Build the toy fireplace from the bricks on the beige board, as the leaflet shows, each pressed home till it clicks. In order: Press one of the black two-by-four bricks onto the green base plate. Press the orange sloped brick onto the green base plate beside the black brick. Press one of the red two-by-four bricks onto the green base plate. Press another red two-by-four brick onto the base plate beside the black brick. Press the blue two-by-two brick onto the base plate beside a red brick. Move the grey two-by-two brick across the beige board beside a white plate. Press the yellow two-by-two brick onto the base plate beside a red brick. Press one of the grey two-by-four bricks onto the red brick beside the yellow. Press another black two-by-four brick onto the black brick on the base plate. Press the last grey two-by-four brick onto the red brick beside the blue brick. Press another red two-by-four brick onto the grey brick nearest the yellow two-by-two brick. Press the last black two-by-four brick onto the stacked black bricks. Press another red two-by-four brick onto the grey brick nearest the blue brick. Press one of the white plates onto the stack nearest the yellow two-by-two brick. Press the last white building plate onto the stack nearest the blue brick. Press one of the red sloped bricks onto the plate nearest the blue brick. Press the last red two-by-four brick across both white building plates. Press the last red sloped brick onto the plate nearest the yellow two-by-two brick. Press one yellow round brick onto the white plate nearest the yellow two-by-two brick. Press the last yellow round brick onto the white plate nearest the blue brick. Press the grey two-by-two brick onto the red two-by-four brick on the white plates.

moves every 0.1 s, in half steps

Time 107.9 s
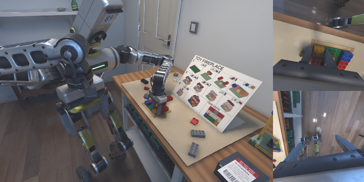C531 R463577338500600500430500428110e392535337 L529639424500600500456500590041e551586492

L500500500e508458499
Le508456498
Le506460498
Le504460494
hold
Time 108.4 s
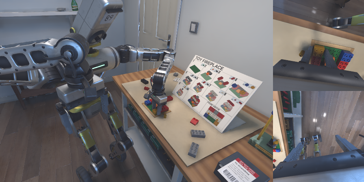C531 R463577338500600500430500428110e392534337 L529639424500600500456500590041e553575491

hold
hold
hold
hold
L500482500
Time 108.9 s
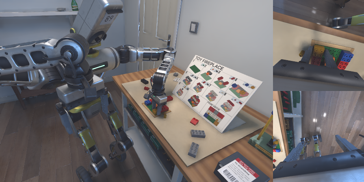C531 R463577338500600500430500428110e392535337 L529639424500600501456499590041e553574491

L505462496500502500500
L528458476500510500500e505474488
L555466450500520500500
L580478428500528500500
L595490417500534500507
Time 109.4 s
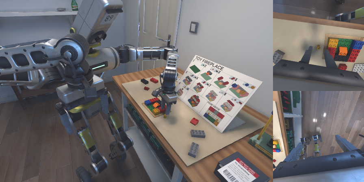C531 R463577338500600500430500428110e392534337 L542630412500600500471499596041e554570485

L601498410500536500500
L603504410500536500500
L598508413499534498500
L592510420499532498500
L582510427497530499500
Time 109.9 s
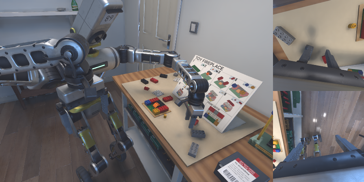C531 R463577338500600500430500428110e392534337 L568631390499600501502499600048e551572461

L571510439497526499500
L546510462499516498500
L518510484
L505508496
hold
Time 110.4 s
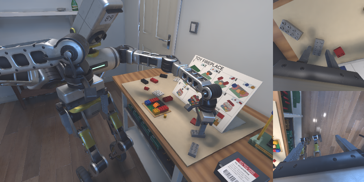C531 R463577338500600500430500428110e392534337 L576633383499600501512499599048e546574448

L500502500499500498500
hold
hold
L502522499
L502542499
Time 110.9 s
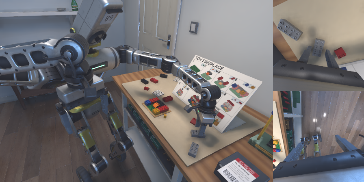C531 R463577338500600500430500428110e392535337 L576636383500600501512499599048e546574448

L499538498
L499518498
L500506500
hold
hold
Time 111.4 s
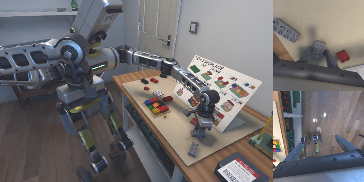C531 R463577338500600500430500428110e392535337 L576640383500600500512500599048e545577447

L500500500500500500470
hold
hold
hold
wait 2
L500482500
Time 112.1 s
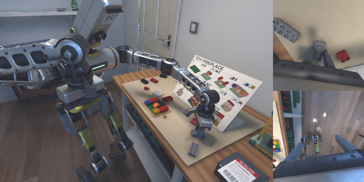C531 R463577338500600500430500428110e392535337 L576640383500600501512499599031e545577447

L497466505
L480462528498490501500
L457470554500480500500
L441476578500474500500
L430478590501468502500e528480611
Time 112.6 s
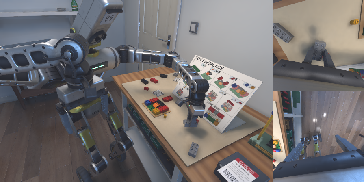C531 R463577338500600500430500428110e392535337 L566632395501600500497500600031e551573463

L425482598501464502500e517484610
L420486604501464502500e507490607
L418488604501462502500e499494608
L418492604501462502500e492496597
L430502590503468501500e489500582
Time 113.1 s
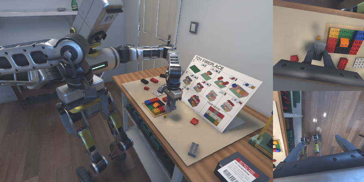C531 R463577338500600500430500428110e392535337 L545628422501600499464501593031e553570492

L447510570503476501500e488504561
L469514540503486501500e493504536
L488512514501494502500
L499506503
hold
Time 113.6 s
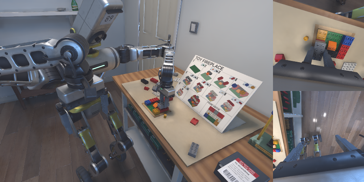C531 R463577338500600500430500428110e392535337 L540631429500600500456500590031e551571500

hold
L496510501
L496518501500498500500
L501514497
L506506492
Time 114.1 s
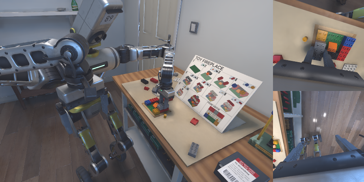C531 R463577338500600500430500428110e392535337 L540633429500600500455500589031e551571500

L503506501
L499506509
L501504504
L504504494
L503512495
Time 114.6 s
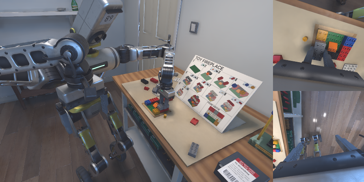C531 R463577338500600500430500428110e392535337 L540633429500600500455500589031e551571500

L500520500
L499520503
hold
hold
L498516501
hold
L498518501
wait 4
L500510500
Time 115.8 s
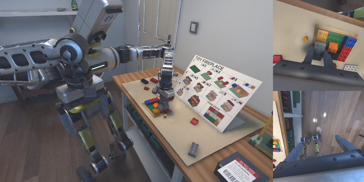C531 R463577338500600500430500428110e392535337 L540634429501600500455501589031e551572500

L500502500501500502510
hold
L500500500
hold
hold
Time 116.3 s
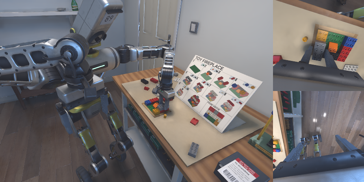C531 R463577338500600500430500428110e392535337 L540634429500600500455500589041e551572500

L500500500
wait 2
L500478500
L500458500
L500468500
hold
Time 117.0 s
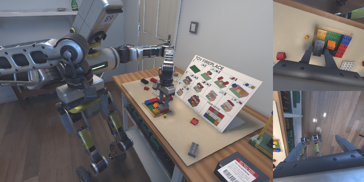C531 R463577338500600500430500428110e392535337 L540628429500600500455500589041e551570501

L500502500
L500502500500500500460
hold
hold
hold
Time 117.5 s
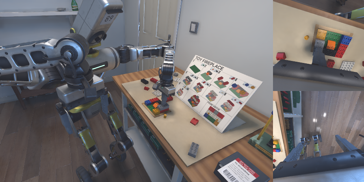C531 R463577338500600500430500428110e392535337 L540628429500600500455500589000e551570501

L500502500
L500510500
L500520500
L500524500
L500526500
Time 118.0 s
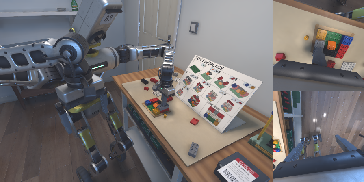C531 R463577338500600500430500428110e392535337 L540630429501600499455501589000e551571501

L500528500
hold
hold
L500500500
L500474506
L501460535
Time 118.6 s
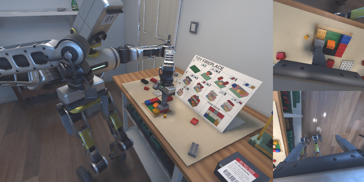C531 R463577338500600500430500428110e392535337 L540626430500600500455500589000e551570501

L502468571
L503494587
L504512583
L502512552
L500504519
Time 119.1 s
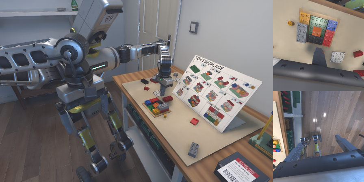C531 R463577338500600500430500428110e392535337 L541626448500600499455501589000e542571521

hold
hold
hold
B500500507
B500500520
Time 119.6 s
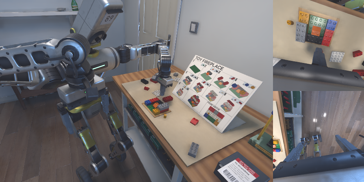C531 R465577338500600500431500427110e393535337 L540626450500600500454500589000e542571521

L501502502 B500500535
R503500501 B500500548
R503500501 B500500559
L501500502 B500500567
B500500571
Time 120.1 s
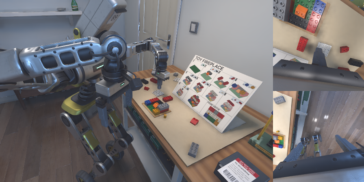C531 R487577348500600500448500415110e415535331 L538626473500600500437500577000e526571541

B500500573
B500500572
B500500569
B500500561
R500500500 B500500551
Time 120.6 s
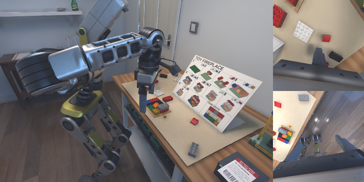C531 R511577365500600500471500404110e446535331 L529626499500600500419500559000e499571562

L499500498 B500500539
B500500526
R499500498 B500500512
R497500497 L501500497
hold
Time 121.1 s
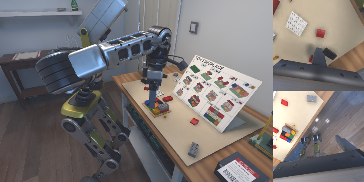C531 R516577370500600500477500403110e456535333 L526626504500600500416500554000e490571568

R500500500
hold
hold
hold
L492500515500466500540
L483500533500432500540
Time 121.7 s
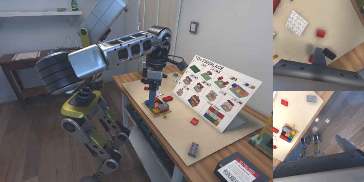C531 R516577370500600500477500403110e456535333 L525626506500600500411500545006e489571568

L479504540500418500540
L479508540500416500511
L479514540500414500500
L481518540500416500500
L483524537500424500500
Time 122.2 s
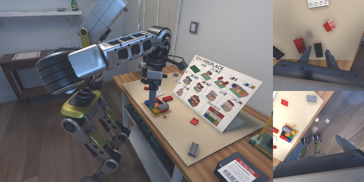C531 R516577370500600500477500403110e456535333 L520629516500600500405500469048e475571573

L485528530500436500500
L491522518500462500500
L497512505500486500500
L501506502
L500502500
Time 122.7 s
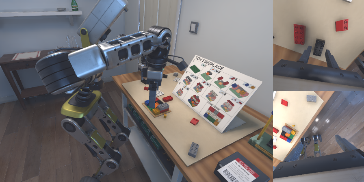C531 R516577370500600500477500403110e456535333 L518633521500600500419500442048e470571574

hold
hold
L498522501
L494542502500502500500
L496536501
L498518501
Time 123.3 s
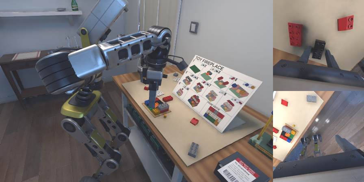C531 R516577370500600500477500403110e456535333 L517639521500600500418500443048e470571574

L500506500
hold
hold
L500500500500500500470
hold
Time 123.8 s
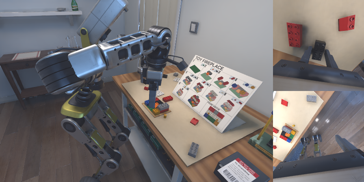C531 R516577370500600500477500403110e456535333 L517640521500600500418500442031e470571574

hold
hold
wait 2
L501482502
L501466496
L507458470
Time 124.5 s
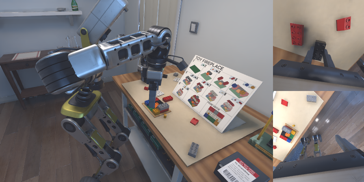C531 R516577370500600500477500403110e456535333 L517637521500600500418500442031e470571574

L516458440501504502500
L526466412501506502500
L530474391500506500500e629500450
L533482380500506500500e633492431
L533486380500506500500e625494419
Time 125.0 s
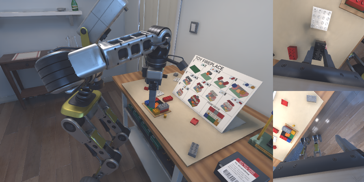C531 R516577370500600500477500403110e456534333 L525628494500600501415500447031e497571564

L532490378498506501500e609498408
L532492378497506499500e597496397
L532494378499508498500e585496393
L532496378499508498500e571498389
L532496378498506501500e558498387
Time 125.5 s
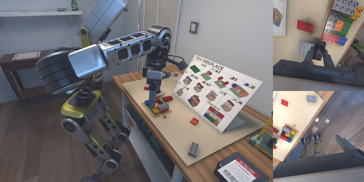C531 R516577370500600500477500403110e456535333 L533626461500600501412500452031e523570535

L532496385498506501500e544498389
L526500405e529498407
L520502431499504498500
L511504463
L505504488
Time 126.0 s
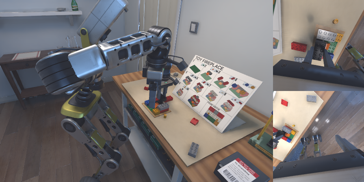C531 R516577370500600500477500403110e456535333 L538626442500600501411500455031e530570513

hold
L501502502
hold
hold
L498518501
L496534499
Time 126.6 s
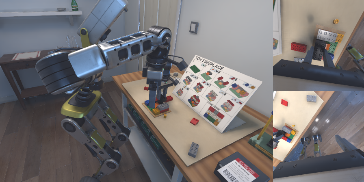C531 R516577370500600500477500403110e456535333 L538627442500600500411500455031e530571514

L495534497
L498522494
L506512498
L510508505
L501506502
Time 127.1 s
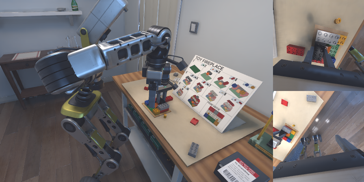C531 R516577370500600500477500403110e456535333 L538633442500600500411500455031e530573513

L492506496
L493512498
L498520501
L498522501
L498520501499500503500
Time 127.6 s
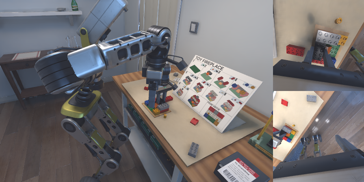C531 R516577370500600500477500403110e456535333 L538634442501600500411501455031e530574513

hold
hold
L498508501
L498502501501500502510
hold
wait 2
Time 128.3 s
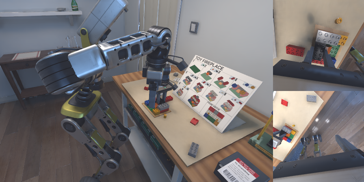C531 R516577370500600500477500403110e456535333 L538634442500600500411500455031e530574513

hold
hold
hold
hold
R525524494500504500470 L502480499
R553552489500510500500 L500458506
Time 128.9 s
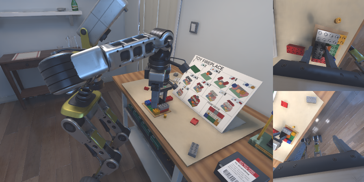C531 R520580369500600500475500403081e457535333 L538631442500600500411500455041e530573513

R575576484500514500500 L493446532
R584586481500518500500 L486440561
R588594480500518500500e564528523 L478436589
R589596482499518498500e566532529 L472434608
R589596482499518498500e567542533 L469436619
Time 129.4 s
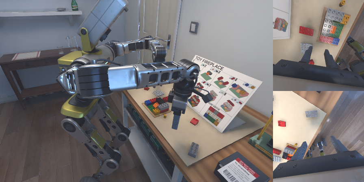C531 R542604364499600500460500408080e473543338 L533615463500600500411500455041e524566531

R588598480499518498500e569552538 L470438621
R586600480499516498500e569558545 L470440621
R580598482499514498500 L470442621
R563586486499512498500 L468442622
R543570490499510498500 L470446621
